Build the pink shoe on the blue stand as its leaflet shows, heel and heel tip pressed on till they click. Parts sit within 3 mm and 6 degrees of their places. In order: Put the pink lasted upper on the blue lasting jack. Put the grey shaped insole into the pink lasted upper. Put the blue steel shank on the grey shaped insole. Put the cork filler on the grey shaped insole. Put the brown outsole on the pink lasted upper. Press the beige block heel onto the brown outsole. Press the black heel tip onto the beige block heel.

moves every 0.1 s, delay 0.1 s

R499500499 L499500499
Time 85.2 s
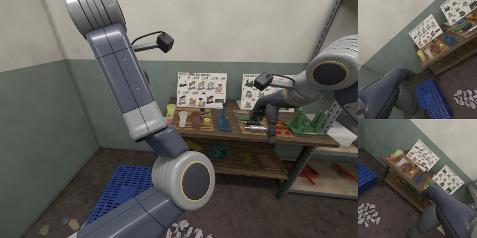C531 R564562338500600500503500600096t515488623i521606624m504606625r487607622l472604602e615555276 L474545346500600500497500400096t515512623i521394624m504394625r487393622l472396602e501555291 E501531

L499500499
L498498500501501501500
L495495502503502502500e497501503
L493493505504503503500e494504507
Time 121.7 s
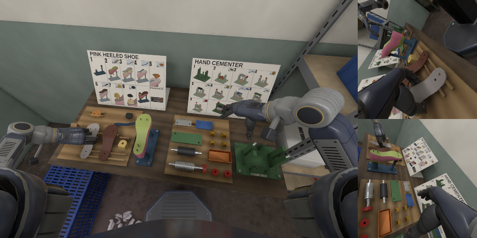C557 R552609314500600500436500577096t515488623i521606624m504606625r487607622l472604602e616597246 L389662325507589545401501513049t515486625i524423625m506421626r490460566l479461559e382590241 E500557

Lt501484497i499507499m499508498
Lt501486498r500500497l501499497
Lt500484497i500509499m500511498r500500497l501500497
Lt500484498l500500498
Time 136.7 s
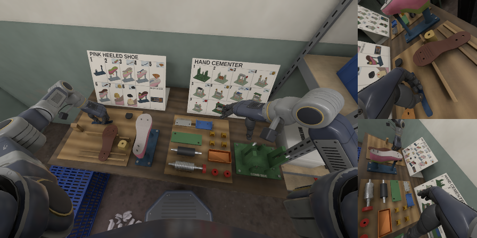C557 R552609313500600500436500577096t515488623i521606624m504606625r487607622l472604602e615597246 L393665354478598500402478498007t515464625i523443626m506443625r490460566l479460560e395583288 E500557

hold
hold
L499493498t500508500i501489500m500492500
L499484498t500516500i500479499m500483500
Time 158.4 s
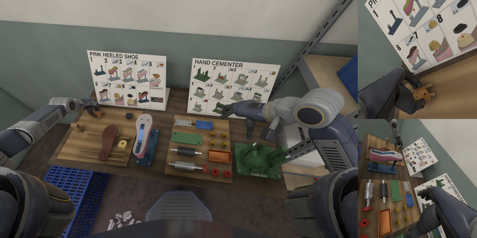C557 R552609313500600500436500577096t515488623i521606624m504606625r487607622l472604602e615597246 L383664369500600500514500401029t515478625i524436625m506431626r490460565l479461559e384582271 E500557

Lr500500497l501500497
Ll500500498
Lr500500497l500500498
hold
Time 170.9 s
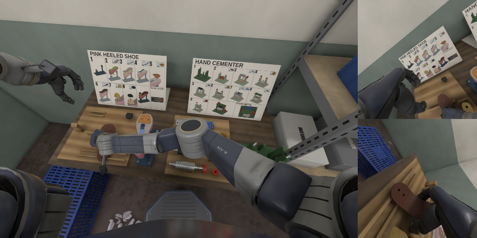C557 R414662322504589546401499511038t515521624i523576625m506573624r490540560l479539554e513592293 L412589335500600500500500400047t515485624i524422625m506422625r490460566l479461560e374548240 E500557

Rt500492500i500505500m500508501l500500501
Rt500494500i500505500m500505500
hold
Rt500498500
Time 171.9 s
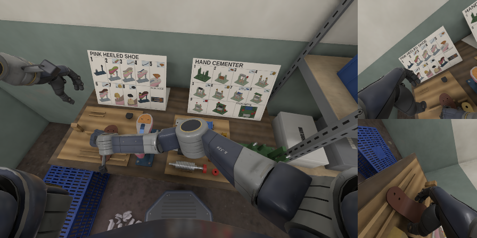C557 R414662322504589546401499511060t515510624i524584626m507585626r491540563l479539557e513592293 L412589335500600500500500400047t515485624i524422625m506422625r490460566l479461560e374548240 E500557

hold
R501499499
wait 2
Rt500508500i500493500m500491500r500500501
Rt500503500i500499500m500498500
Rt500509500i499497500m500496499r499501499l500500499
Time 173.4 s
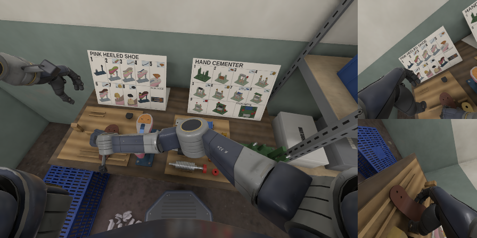C557 R414661322504589546401499511050t515515624i524578625m506581625r490540559l479540554e513592294 L412589335500600500500500400047t515485624i524422625m506422625r490460566l479461560e374548240 E500557

R501474499
R501463499
R506454499r499501498l500501499
R515448498e516480521
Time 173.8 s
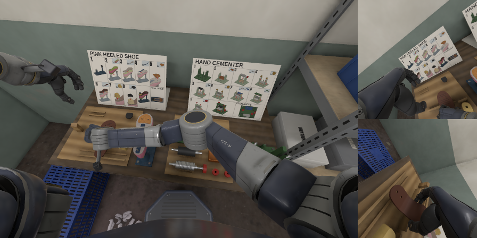C557 R414648322504589546401498511050t516515624i524578625m507581625r490541558l479541552e515588298 L412589335500600500500500400047t515485624i524422625m506422625r490460566l479461560e374548240 E500557

R528451498e526484523
R543461497500501499500r500502499e538493522
R553471496e546499519
R558477496e550500516
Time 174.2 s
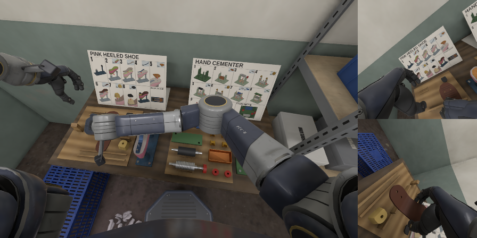C557 R425631322504589546401498511050t516515624i524578625m507581625r490542556l478542551e527583307 L412589334500600500500500400047t515485624i524422625m506422625r490460566l479461560e374548240 E500557

R559481496499501500500e551500511
R558483496e550499507 L501499498
R552487496500501499500
R543495496
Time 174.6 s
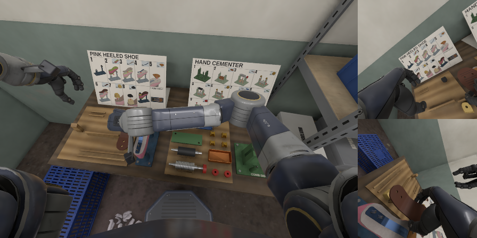C557 R453621320504589546401498512050t516515624i524578625m507581625r490543556l478542551e550583313 L412589334500600500500500400047t515485624i524422625m506422625r490460566l479461560e374548240 E500557

R529503497
R514508498
R504508499
R500506499
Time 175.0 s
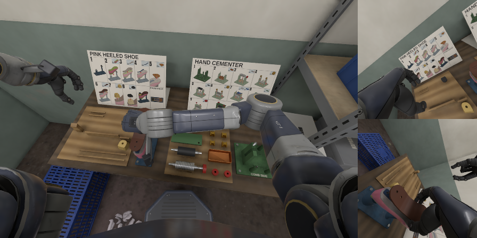C557 R463622319504589546401498512050t516515624i524578625m507581625r490543556l478542551e562585311 L412589334500600500500500400047t515485624i524422625m506422625r490460566l479461560e374549239 E500557

hold
R501500499
hold
hold
hold
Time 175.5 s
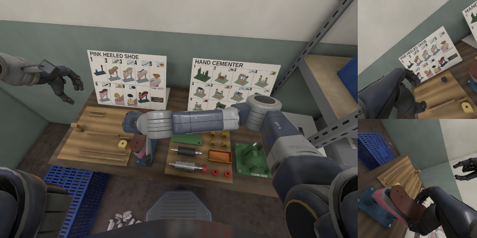C557 R463623319505589546401499513050t516515624i524578625m507581625r490543556l478542551e562586311 L412589334500600500500500400047t515485624i524422625m506422625r490460566l479461560e374549239 E500557

hold
R501501498502500501500
R501502497503499502500
R501504497
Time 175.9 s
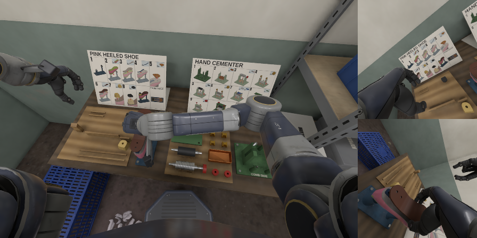C557 R463624319504588547401498512050t516515624i524578625m507581625r490543556l478542551e563586311 L412589334500600500500500400047t515485624i524422625m506422625r490460566l479461560e374549239 E500557

R502506498
R502506499501500500500
R501504500
hold
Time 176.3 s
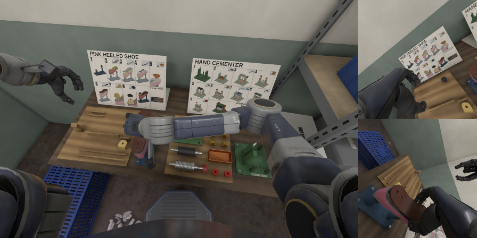C557 R463626319503587549401497512050t516515624i524578625m507581625r490543556l478542551e564588310 L412589334500600500500500400047t515485624i524422625m506422625r490460566l479461560e374549240 E500557

R501501499
R500501499
R500501499
hold
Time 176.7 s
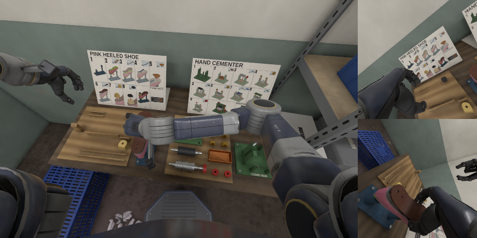C557 R463627319503587549401497512050t516515624i524578625m507581625r490543556l478542551e563589309 L412589334500600500500500400047t515485624i524422625m506422625r490460566l479461560e374549240 E500557

R501501498
hold
R502500499
hold
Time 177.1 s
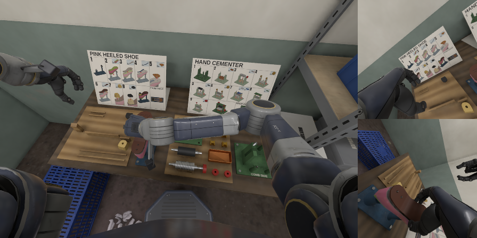C557 R463628319503587549401497512050t516515624i524578625m507581625r490543556l478542551e563589309 L412589334500600500500500400047t515485624i524422625m506422625r490460566l479461560e374549240 E500557

hold
hold
R500502499500500499500
R500505499500499499500t499518497
R501503499500500499500
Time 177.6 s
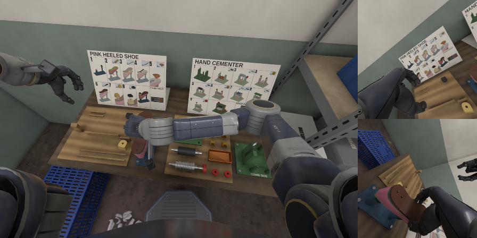C557 R463628319504587549401498511050t516515624i524578625m507581625r490543556l478542551e563589309 L412589334500600500500500400047t515485624i524422625m506422625r490460566l479461560e374549240 E500557

R502500499
hold
hold
hold
Rt500509499i499497500m500494499 L504507497501504500500t500503500i500497500m500497500
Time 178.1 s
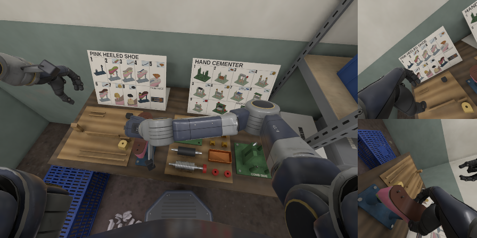C557 R463629319504587548401499512050t515515624i524578625m507582625r490543556l478542551e563589309 L412589334500600500500500400047t515485624i524422625m506422625r490460566l479461560e374549240 E500557

Rt501500500i500499500m500499500 L507515495501509500500
R501498499t500498500i500501500m500501500 L509522493500514500500
R501496499t500497500i500503500m500503500 L510526492500519500500m500499500e501521496
R501490499t499497500i500504500m500504500e499492504 L512529492500523500500e501523495
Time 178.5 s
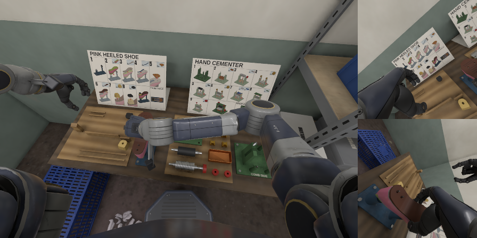C557 R463629319504587548401499512053t516513624i524579625m507583625r490543556l478542551e563589309 L414596333500600500487500401052t515487624i524420625m506420625r490460566l479461560e374555238 E500557

R503483499499500500500t500494500i500506500m500506500r500499502l500499501 L512530491500526501500
R510478499494501497500t500495500i500505500m500502500r500496503l500500503 L511529491500528501500
R519477500489501494500r500499505l500499504 L510527492500528500500
R530482500483501492500m499499500r500499503l501497504 L511526492500528500500
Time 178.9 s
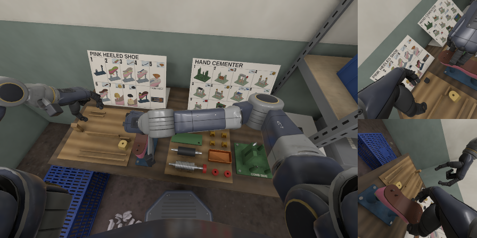C557 R466621319508590543401502512064t515507624i524586625m507588625r490541558l478541553e563585311 L419611329500600500446500416053t515487624i524420625m506419625r490460566l479461560e375566237 E500557

R540490499478502490500r500501505l501498504 L511526492500529500500e503518510
R548496498476502490500l501499504 L510525492501529500500e503515513
R554499498477503491500r500501503 L510525492501528501500
R558499497481504494500r500500502e541504484 L510525492500528501500
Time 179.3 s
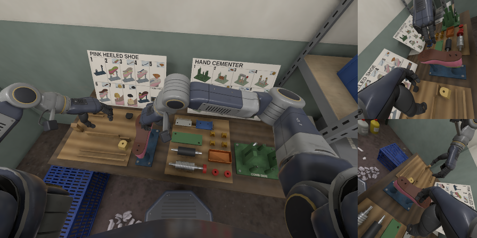C557 R482618318520597516402518511065t515507624i524586625m506587625r490541563l479539558e573580311 L423621326500600500418500442053t515487624i524420625m506419625r490460566l479461560e376575240 E500557

R559500497485504498500e545506477 L510526492500529500500
R560500496490504502500r500499501e549511467 L511526492500529500500
R560501495494504505500r500499501e551516456 L511527492500528501500
R558505494500504509500e549523442 L510527492500527501500
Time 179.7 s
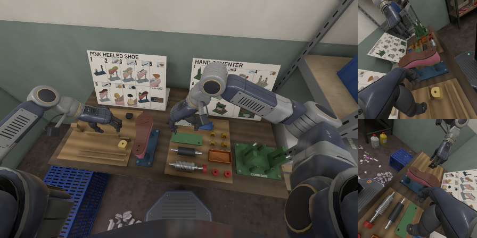C557 R507618316523597493404523512065t515507624i524586625m506587625r490541565l479539559e593583300 L427633323500600500401500483053t515487624i524420625m506419625r490460566l479461560e378580249 E500557

R553511494504504512500e542529430 L509527492500526500500
R538519495505502512500 L508526493500521500500
R524523496506501509500 L507525494500514500500
R511519498504501505500 L504520496500508500500
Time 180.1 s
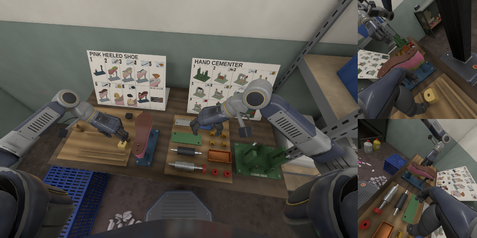C557 R529624314504600497402504517065t515507624i524586625m506587625r490540566l479539559e610595272 L431646320500600500403500523053t515487624i524420625m506419625r490460566l479461560e380584258 E500557

R504512499502501502500 L501514498501504500500
R501507500501500501500 L500507500
R501504500 L500503500
L500501499500500501500
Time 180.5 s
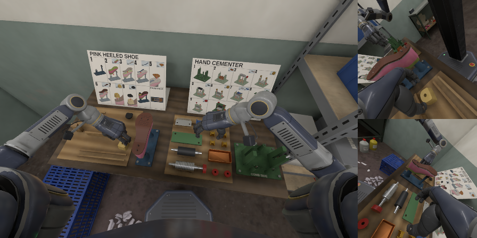C557 R531629314500600500402500518065t515507624i524586625m506587625r490540566l479539559e610601261 L432652319500600500404500529053t515487624i524420625m506419625r490460566l479461560e383587260 E500557

hold
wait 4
L501499499
R500500498
hold
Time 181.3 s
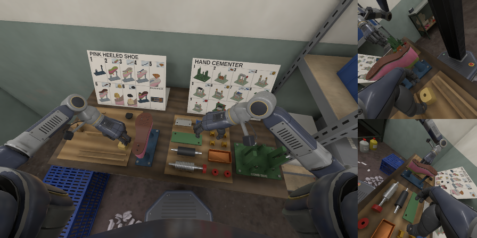C557 R531629314500600500402500518065t515507624i524586625m506587625r490540566l479539559e610601261 L432652319499600500404499529053t515487624i524420625m506419625r490460566l479461560e383587260 E500557

R500500499
hold
hold
L499504499
L499510499e502502503
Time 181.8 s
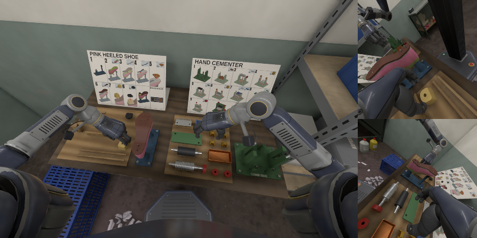C557 R531629314500600500402500518065t515507624i524586625m506587625r490540566l479539559e610601261 L432652319499600500404499529053t515487624i524420625m506419625r490460566l479461560e383587260 E500557

L499515499499500499500e503504503
L499517499e504507503
L500516499e504507502
L500514499
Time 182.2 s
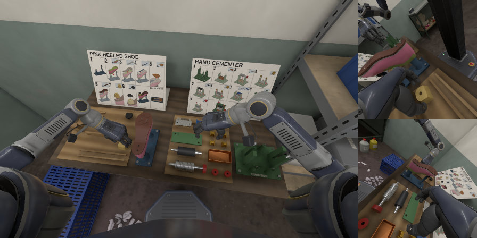C557 R531629314500600500402500518065t515507624i524586625m506587625r490540566l479539559e610601261 L431658319500600499404501529053t515487624i524420625m506419625r490460566l479461560e384589261 E500557

L500510499
L501506499
L500503500
L500501500
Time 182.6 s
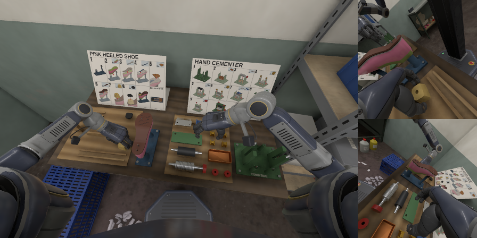C557 R531629314500600500402500518065t515507624i524586625m506587625r490540566l479539559e610601261 L431664319500600499404501529053t515487624i524420625m506419625r490460566l479461560e385591261 E500557

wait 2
Lt500495500i500504500m500504500
Li500505500m500505500
Lt500495500i500505500m500505500
Lt500495500i500505500m500505500
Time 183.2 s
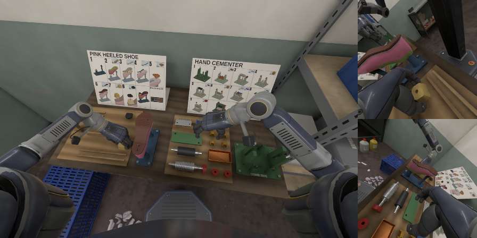C557 R531629314500600500402500518065t515507624i524586625m506587625r490540566l479539559e610601261 L431664319500600499404500529046t515484625i524423625m506423625r490460566l479461560e385592261 E500557

Lt500496500i500505500m500505500
Lt500496500i500505500m500505500
Lt500499500i500501500m500501500
Lt501485497i499506499m500506498r500500499l500500499
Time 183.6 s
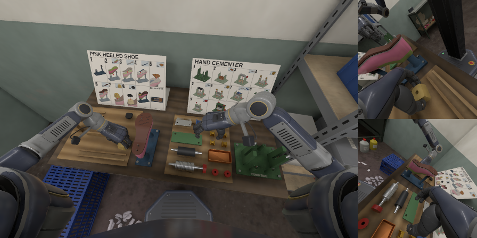C557 R531629314500600500402500518065t515507624i524586625m506587625r490540566l479539559e610601261 L431664319500600499404501529038t515481625i524428626m506428626r490460566l479461560e385592261 E500557

Lt503471492i499512497m500512496r500500497l501500497
Lt504462486i498518495m499517493
Lr500500497l501499497
Lt504463486i498521494m499519493r500500497l501500497
Lr500500497l500500498
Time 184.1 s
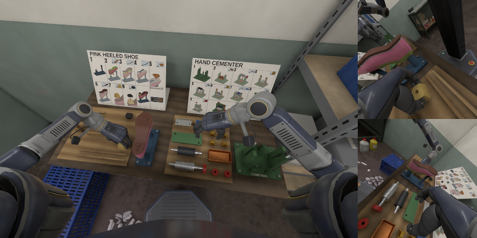C557 R531629314500600500402500518065t515507624i524586625m506587625r490540566l479539559e610601261 L431664319500600499404501529034t515478624i524428625m506428625r490460563l479461557e385592261 E500557

Lr500500497l500500498
hold
Lt503463486r500499497l500499498
hold
L500500499
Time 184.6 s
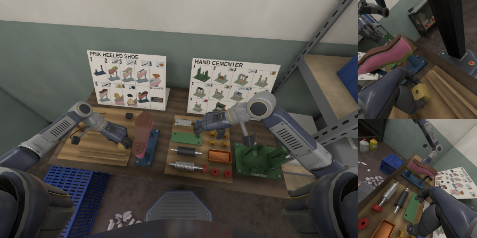C557 R531629314500600500402500518065t515507624i524586625m506587625r490540566l479539559e610601261 L431664320500600499404501529034t515478624i524429625m505429625r491460559l479460553e385592261 E500557

L500501499i497520494r499499499l500499499
hold
hold
L500494499m500519493r500499499l500499499
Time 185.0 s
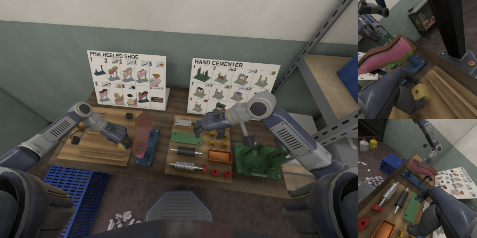C557 R531629314500600500402500518065t515507624i524586625m506587625r490540566l479539559e610601261 L431664320500600499404501529034t515478624i524429625m505429625r490459557l479459552e385592261 E500557

L500485499
L500475499
L500467499e492485499
L500461499e491481500
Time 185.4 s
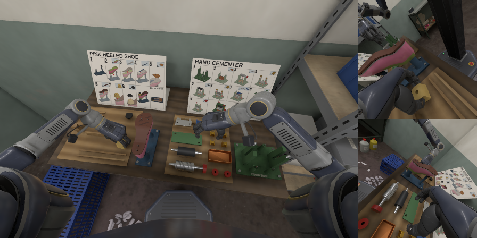C557 R531629314500600500402500518065t515507624i524586625m506587625r490540566l479539559e610601261 L431658319500600499404500529034t515478624i523429625m506429625r490458556l478458551e384590260 E500557

L500458499e492482500
L501462499e493484500
L501470498e495487501
L500479499e497491501
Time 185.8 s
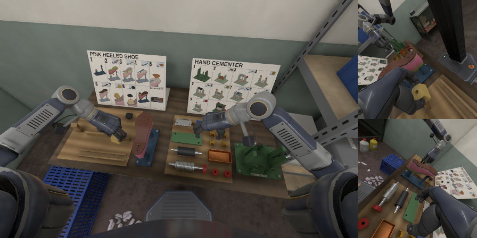C557 R531629314500600500402500518065t515507624i524586625m506587625r490540566l479539559e610601261 L431641319500600500404500529034t515478624i523429625m506429625r490458556l478458551e380582260 E500557

L500488499e498493502
L501494499e499496502
L501497499e500500501
L500498499
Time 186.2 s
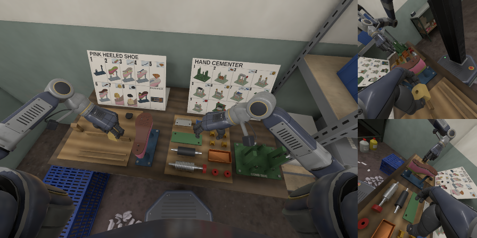C557 R531629314500600500402500518065t515507624i524586625m506587625r490540566l479539559e610601261 L431634319500600499404500529034t515478624i523429625m506429625r490458556l478458551e379578260 E500557

L500499499
hold
hold
B497497503
B488489511
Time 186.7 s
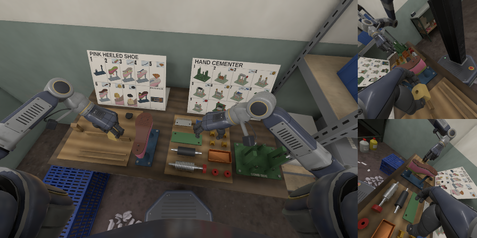C557 R531629314500600500402500518065t515507624i524586625m506587625r490540566l479539559e610601261 L431634319500600499404501529034t515478624i523429625m506429625r490458556l478458551e379579260 E500557

B477477521
B469468528
B466465531
B468467529
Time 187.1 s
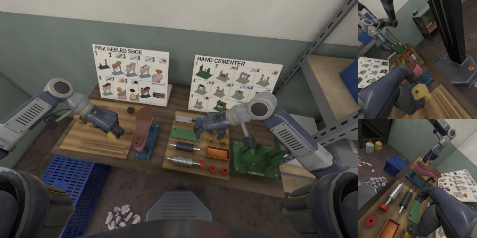C558 R532629312500600500402500518065t515507624i524586625m506587625r490540566l479539559e612601259 L432634318501600499404501529034t515478624i523429625m506429625r490458556l478458551e381578258 E500557

B475475523
B487486513
hold
hold
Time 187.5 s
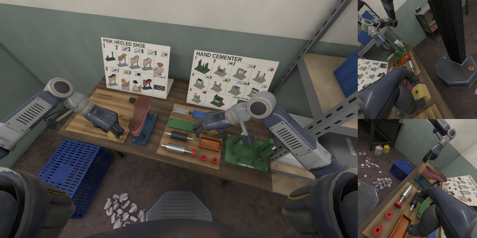C557 R530629315499600500402499518065t515507624i524586625m506587625r490540566l479539559e608601264 L430633320500600500404500529034t515478624i523429625m506429625r490458556l478458551e377579263 E500557

hold
hold
hold
hold
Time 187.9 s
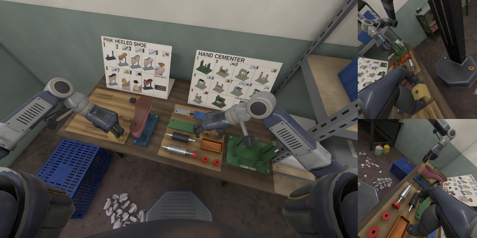C557 R531629313500600500402500518065t515507624i524586625m506587625r490540566l479539559e611601260 L431634319501600499404501529034t515478624i523429625m506429625r490458556l478458551e380579259 E500557

hold
hold
hold
hold
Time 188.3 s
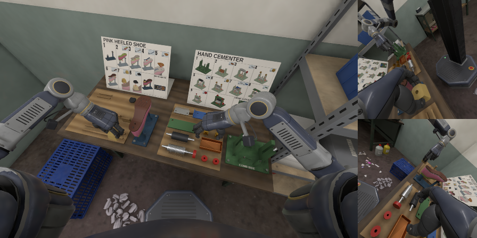C557 R531629314500600500402500518065t515507624i524586625m506587625r490540566l479539559e610601261 L431634319500600499404500529034t515478624i523429625m506429625r490458556l478458551e379579260 E500557

L501490498
L501482498500499500500
L501481499500491500500
L503485500500483500500
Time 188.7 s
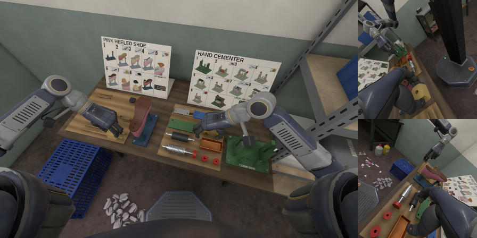C557 R531629314500600500402500518065t515507624i524586625m506587625r490540566l479539559e610601261 L431630319500600499404500528034t515478624i523429625m506429625r490458556l478458551e379577260 E500557

L505487502500477500500e496497483
L506489502500473500500e496497480
L507492502500472500500e497499478
L507494502501472500500e498500479
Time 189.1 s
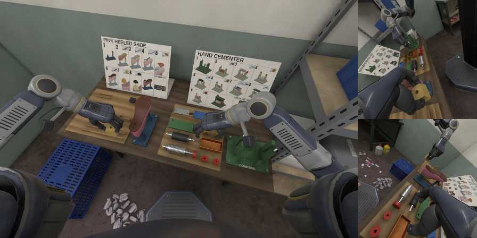C557 R531629314500600500402500518065t515507624i524586625m506587625r490540566l479539559e610601261 L433624320500600499400500495034t515478624i523429625m506429625r490458556l478458551e377576253 E500557

L506495502501471500500e499499480
L506496502500471500500e498497481
L506496501500471499500e499495484
L506496501500471499500
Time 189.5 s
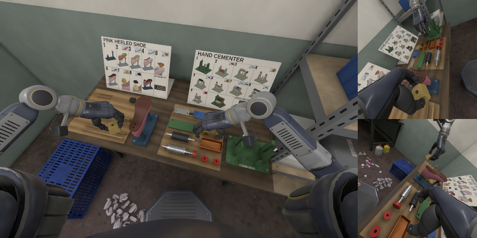C557 R531629314500600500402500518065t515507624i524586625m506587625r490540566l479539559e610601261 L435622322500600500409500458034t515478624i523429625m506429625r490458556l478458551e376575244 E500557

L507496502500472500500
L507497502500472500500
L507498502500471500500
L507498502500471500500
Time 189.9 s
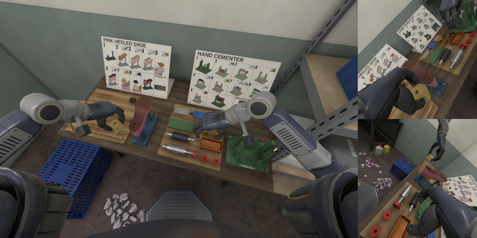C557 R531629314500600500402500518065t515507624i524586625m506587625r490540566l479539559e610601261 L438621323501600500440500420034t515478624i523429625m506429625r490458556l478458551e375573240 E500557

L508497502500471500500
L508497503500471500500
L507497504500470500500
L507497503500470500500
